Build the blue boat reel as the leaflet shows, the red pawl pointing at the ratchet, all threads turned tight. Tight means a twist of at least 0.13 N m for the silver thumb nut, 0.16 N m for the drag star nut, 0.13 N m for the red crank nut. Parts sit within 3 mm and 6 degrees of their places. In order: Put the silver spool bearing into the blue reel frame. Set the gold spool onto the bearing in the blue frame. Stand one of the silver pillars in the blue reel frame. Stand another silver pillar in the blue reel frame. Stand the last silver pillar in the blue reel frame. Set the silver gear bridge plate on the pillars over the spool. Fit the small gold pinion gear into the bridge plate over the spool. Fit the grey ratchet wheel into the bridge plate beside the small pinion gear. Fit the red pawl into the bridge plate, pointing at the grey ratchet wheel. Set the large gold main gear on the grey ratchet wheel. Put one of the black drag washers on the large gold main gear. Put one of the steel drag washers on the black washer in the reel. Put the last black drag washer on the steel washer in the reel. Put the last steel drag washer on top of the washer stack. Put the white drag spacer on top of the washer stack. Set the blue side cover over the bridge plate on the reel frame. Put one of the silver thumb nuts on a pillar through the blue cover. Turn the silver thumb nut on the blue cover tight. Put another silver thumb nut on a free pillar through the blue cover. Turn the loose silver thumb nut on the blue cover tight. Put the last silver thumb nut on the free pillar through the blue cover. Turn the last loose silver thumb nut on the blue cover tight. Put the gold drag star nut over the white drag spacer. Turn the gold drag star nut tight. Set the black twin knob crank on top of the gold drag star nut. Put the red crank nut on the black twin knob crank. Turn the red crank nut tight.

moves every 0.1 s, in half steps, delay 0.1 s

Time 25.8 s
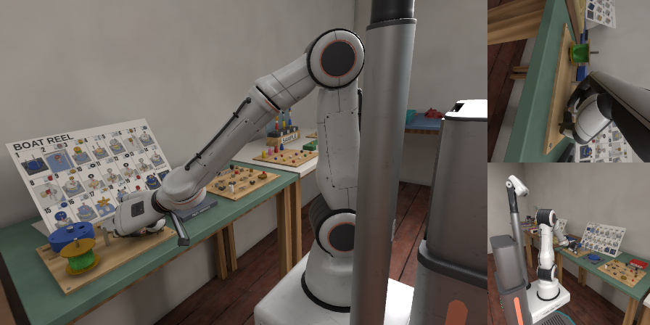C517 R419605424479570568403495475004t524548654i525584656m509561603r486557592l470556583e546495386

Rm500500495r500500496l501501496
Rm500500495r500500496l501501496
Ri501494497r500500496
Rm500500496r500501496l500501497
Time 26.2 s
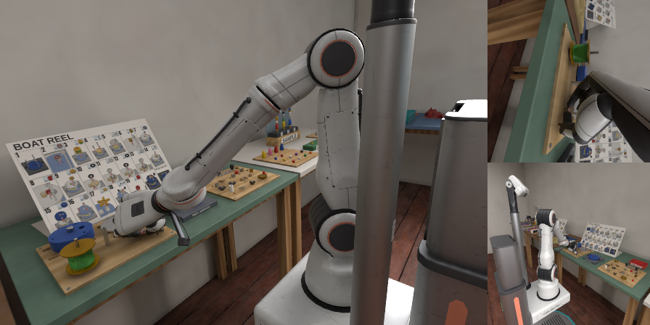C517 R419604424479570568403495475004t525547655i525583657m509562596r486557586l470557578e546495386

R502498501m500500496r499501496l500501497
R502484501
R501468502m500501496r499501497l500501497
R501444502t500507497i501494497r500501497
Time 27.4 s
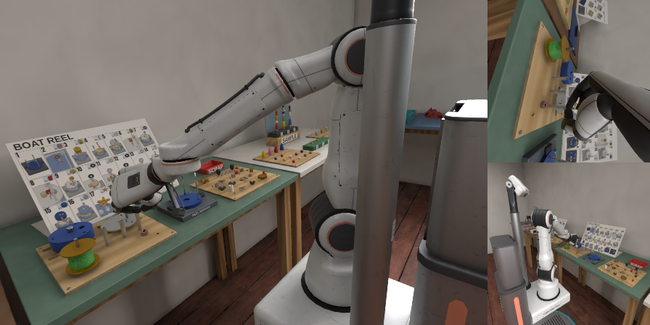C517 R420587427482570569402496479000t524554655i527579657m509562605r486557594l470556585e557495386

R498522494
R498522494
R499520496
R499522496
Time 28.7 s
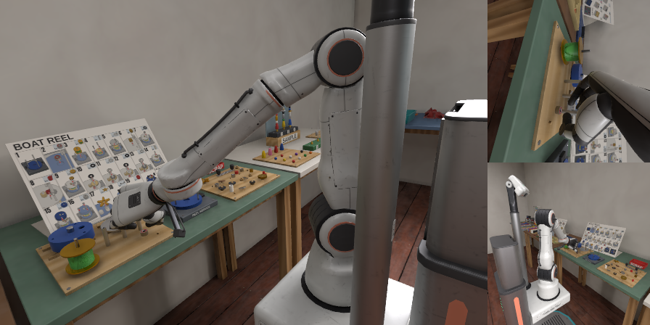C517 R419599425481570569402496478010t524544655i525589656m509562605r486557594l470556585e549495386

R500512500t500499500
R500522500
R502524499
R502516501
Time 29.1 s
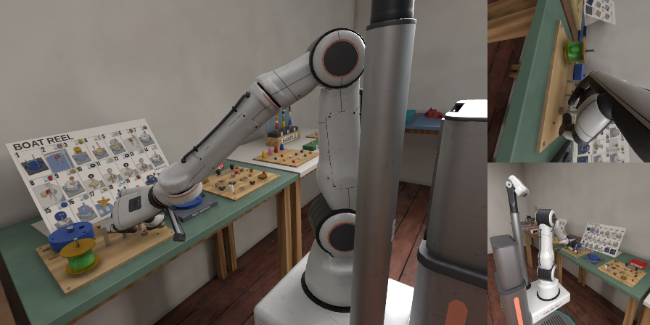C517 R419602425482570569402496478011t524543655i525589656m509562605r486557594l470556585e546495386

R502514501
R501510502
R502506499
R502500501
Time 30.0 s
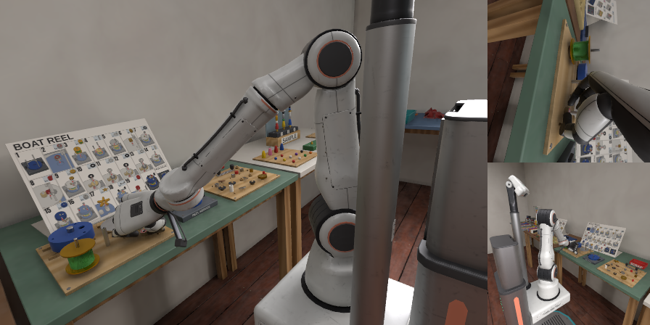C517 R419605425481570569402496478005t524548654i525586657m509562605r486557594l470556585e544495387

Rt500502500i500495500
Rt500498499i500499499
Rt501501498i501497497m500500498r500500498l501500498
Rt501504498i501496497m500500495r500500496l501500496
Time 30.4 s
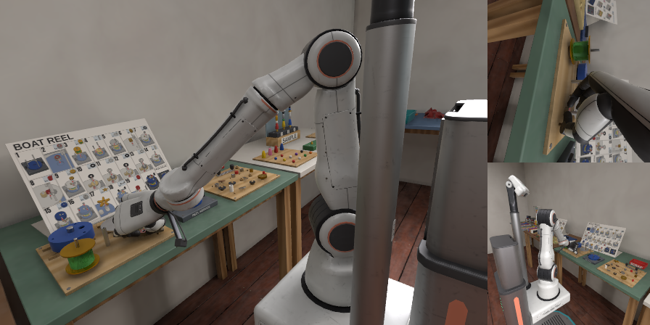C517 R419605425481570569402496478004t524548654i525584657m509562605r486557594l470556585e544495387

Rt501506498i501494498r500500496
Rm500500495r500500496l501501496
Rm500500496r500500496l501501496
Rm500500496r500501496
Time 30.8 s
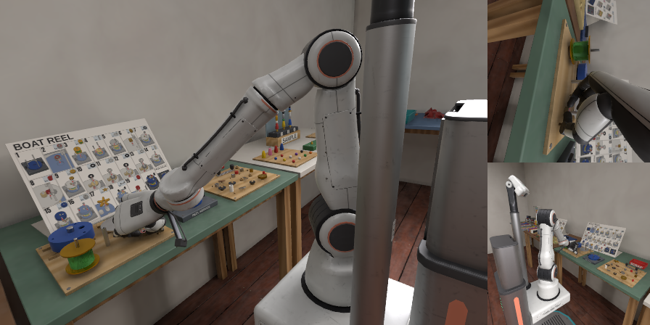C517 R419605425481570569402496478004t524548654i526584657m509562599r486557589l470556580e544495387

Rm500500496r500501496l500501497
R502496499m500500496r500501496l500501497
R502484499m500500496r500501496l500501497
R501466502m500500496r500501496l500501497
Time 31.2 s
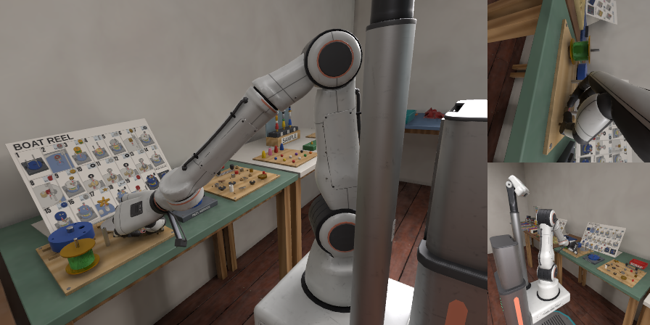C517 R419604425482570569402496478004t525547654i526583657m509562594r486558584l470558575e545495386

R501444502
R502426501500502500500m500502498r499502498l500501498
R507412510500506500500
R511402524500510500500
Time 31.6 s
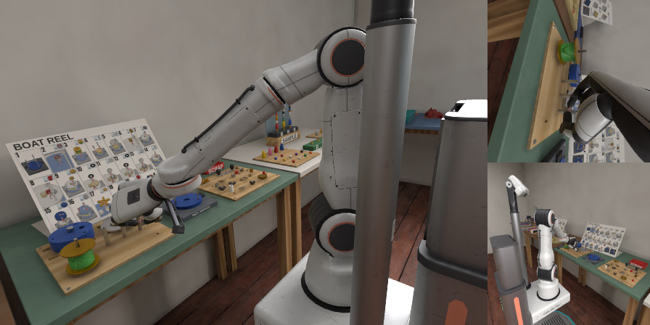C517 R419592425482570569402495479005t525547654i526583657m509563590r486560580l469559573e554495386

R522408544500520500500
R531422562500528500500
R538442578502536499500
R544456591502542499500
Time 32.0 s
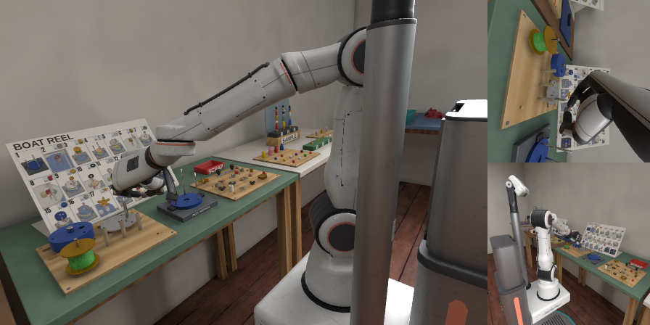C517 R425573435493570571400495495005t525547654i526583657m509564590r486560580l469559572e560495385

R545472595502544499500
R547482599502544499500
R547496599504544499500
R543506594504542499500
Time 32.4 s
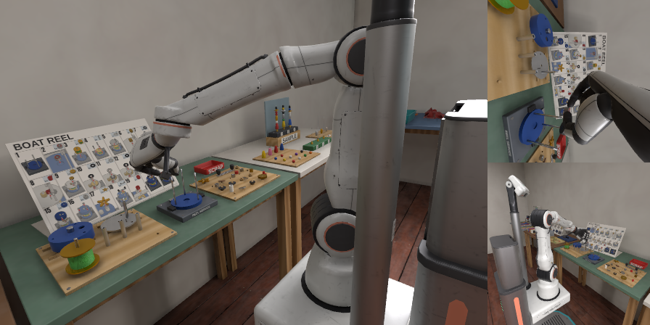C517 R436568456516571569404495527005t525547654i526583657m509564590r486560580l469559572e556495385

R535512573504532499500
R522514546504520499500
R513510521504510499500
R504506507
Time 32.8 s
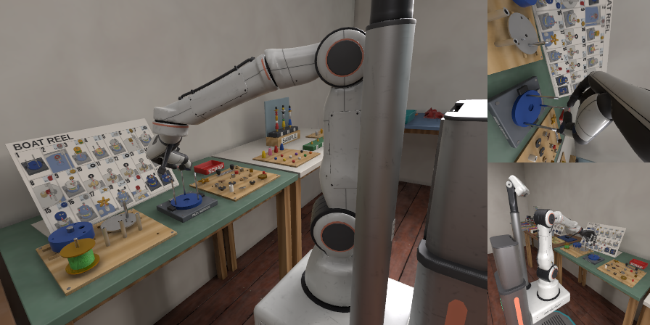C517 R443570469530570565411496546005t525547654i526583657m509564590r486560580l469559572e550495387

hold
hold
hold
R501510502
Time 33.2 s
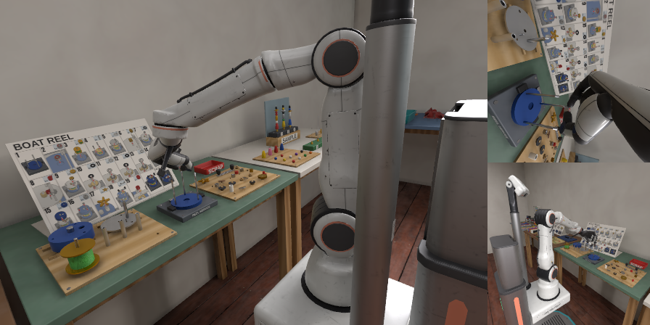C517 R443571469530569565411495546005t525547654i526583657m509564590r486560580l469559572e550495387

R501522504
R501540504
R501552502
R500558500500500500500
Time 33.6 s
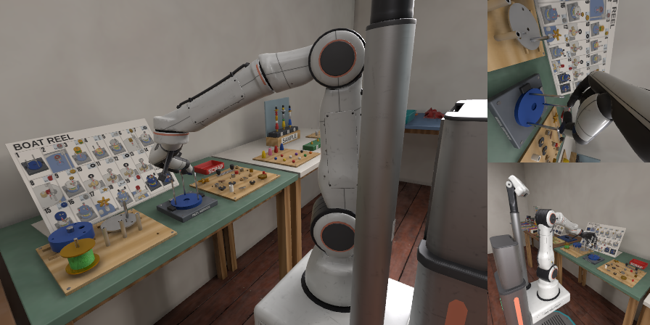C517 R443577470530569565411495546005t525547654i526583657m509564590r486560580l469559572e547495388

R502558499
R502560499
R502558499
R502552499
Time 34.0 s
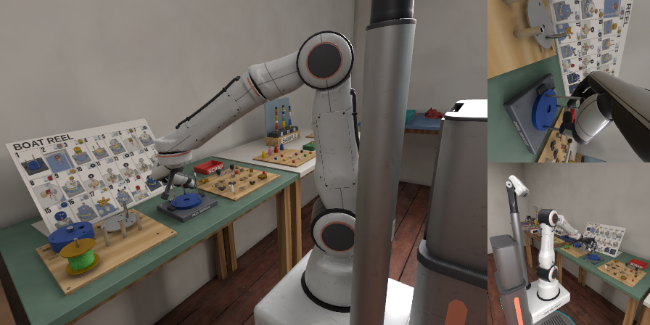C517 R443590470531569565412496546005t525547654i526583657m509564590r486560580l469559572e541495389

R502542499
R502524499
hold
hold
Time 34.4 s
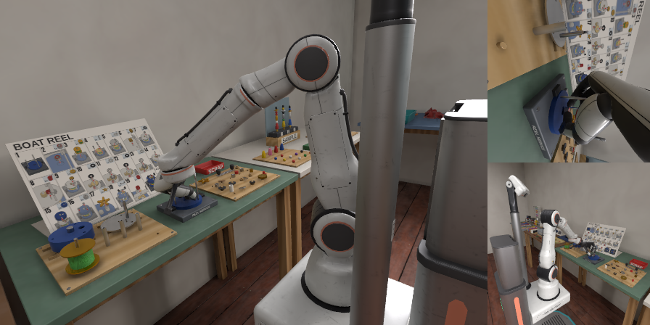C517 R443598470531569566411495546005t525547654i526583657m509564590r486560580l469559572e538496390

hold
R502498501
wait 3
R502500499
R502502499
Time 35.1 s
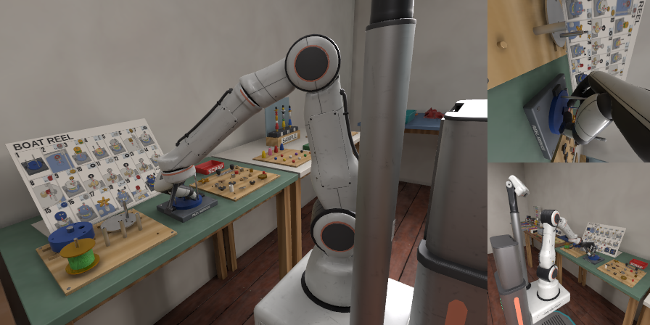C517 R443598470530569565411495546005t525547654i526583657m509564590r486560580l469559572e538496390

R502506499
R502506499
R502504499
hold
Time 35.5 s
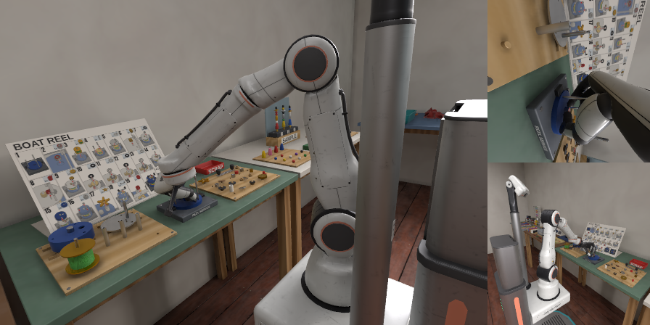C517 R443599469531569565411495546005t525547654i526583657m509564590r486560580l469559572e537496390

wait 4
Rt500503499i501497499
Rt499500500i500499500
Rt500499500i500501500
Rt500498500i499502500
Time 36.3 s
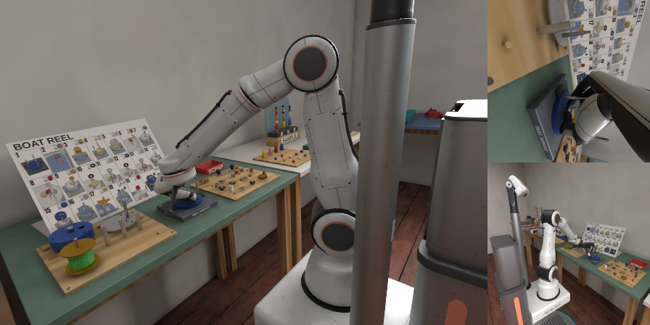C517 R443599469531569565411495546005t524547655i526583657m509564590r486560580l469559572e537496390

Rt500497500i499504500m500500501r500500501l500500501
Rt500499500m500498507r500499502l501498505
Rm500498510r500498509l500498504
Rm500498510r500499506l501497507
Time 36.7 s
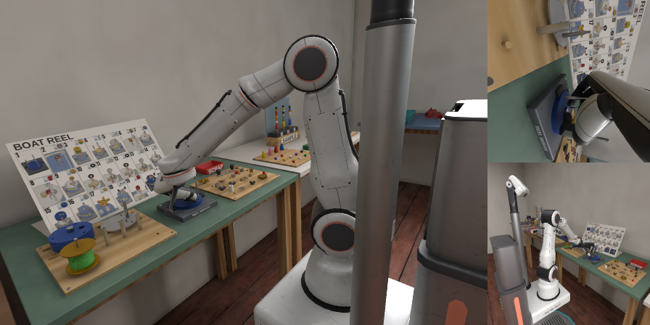C517 R443599469531569565411495546008t524545654i525587657m509562594r486559582l469558575e537496390

Rm500500503r500499504l500499505
Rm500500503r500500503l500500504
Rm500500503l501500502
Rm500500503r500500503l501500502
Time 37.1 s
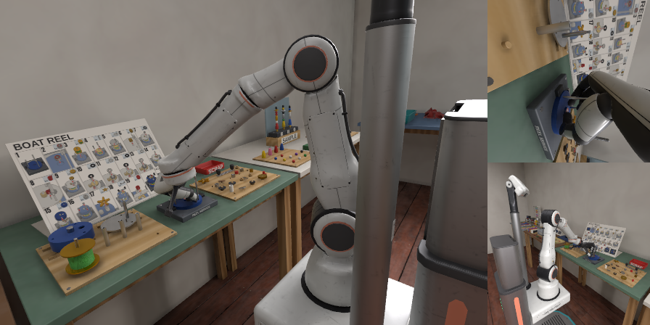C517 R443599469531569565411495546008t524545654i525588657m509561601r486558589l469556581e537496390

Rm500500503r500500503l501500502
Rm500501503r500500503l500500502
Rr500499502l501499502
R502490499r500499502
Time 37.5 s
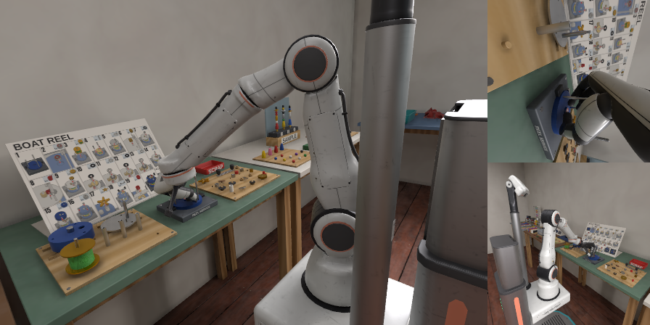C517 R443599469531569565411495546008t524545654i525588657m509562605r486558593l469556584e537496390

R502474499
R502452499
R502430501
R499414498498502501500
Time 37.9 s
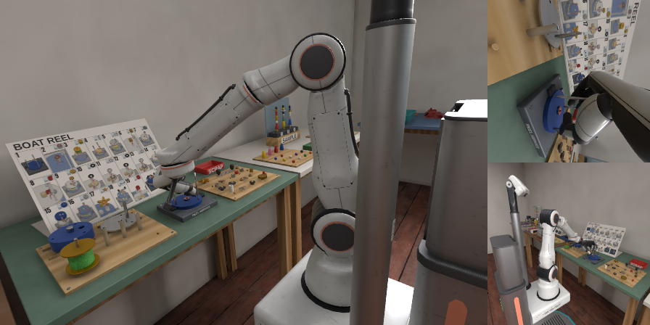C517 R443590469530569566411495546008t524545654i525588657m509562605r486557594l470555585e542495389

R495408491496502501500
R487412477492502502500
R476422461489502505500
R464440444484502509500
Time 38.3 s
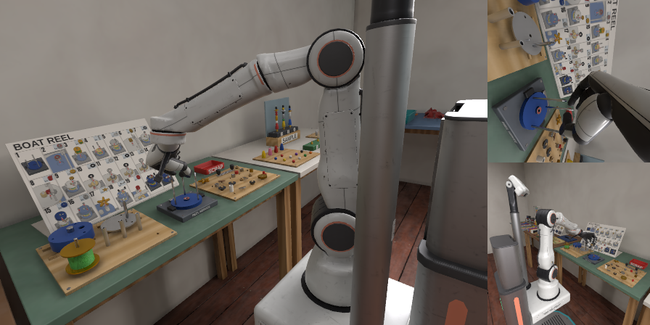C517 R440572464529573561412496547008t524545654i525588657m509562605r486557594l470555585e548495387

R453452427480504510500
R448468419479504513500
R445482416477504513500
R447492414475506514500
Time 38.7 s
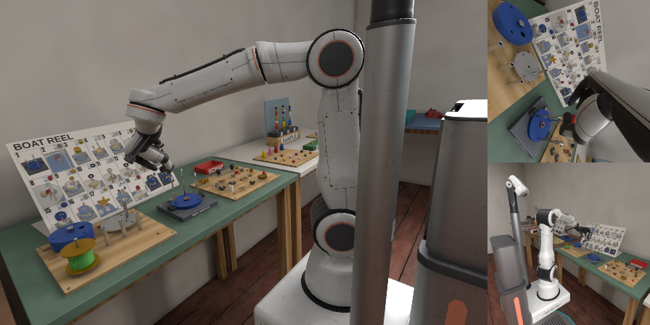C517 R428565446523584549414495550008t524545654i525588657m509562605r486557594l470555585e545495387

R447502414475506514500
R445508414477504515500
R445512416477504515500
R448516418476504516500
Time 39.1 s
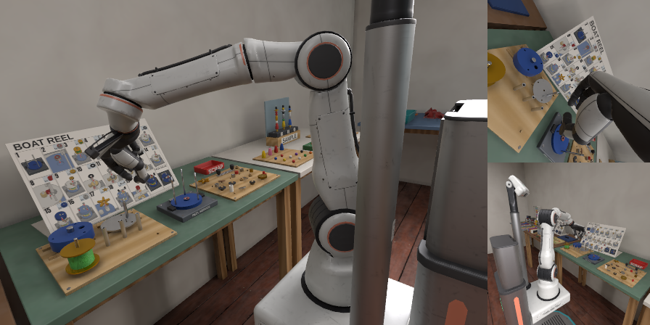C517 R415566426516593533416495554008t524545654i525588657m509562605r486557594l470555585e539495387

R448520418476504516500
R450524417477504515500
R449528415478502517500
R451532421478502517500
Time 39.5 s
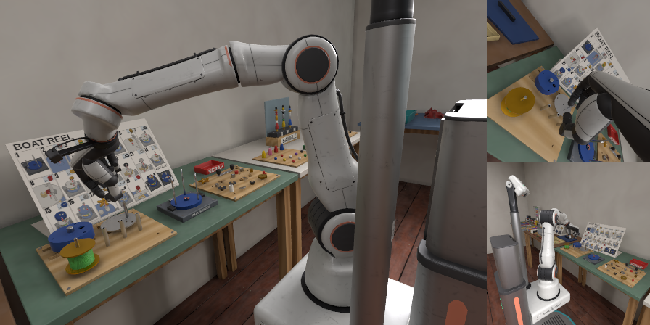C517 R403572407506598517418495557008t524545654i525588657m509562605r486557594l470555585e532497385

R452536425477504515500
R459538435481504514500
R472536456486502510500
R487526477492500507500
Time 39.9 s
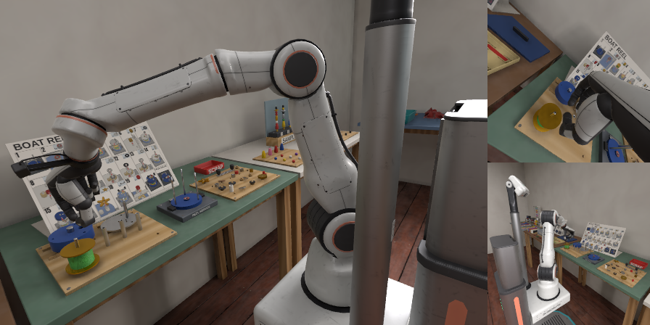C517 R394579393498600505420495560008t524545654i525588657m509562605r486557594l470555585e526498384

R496514493
R502502499
hold
hold
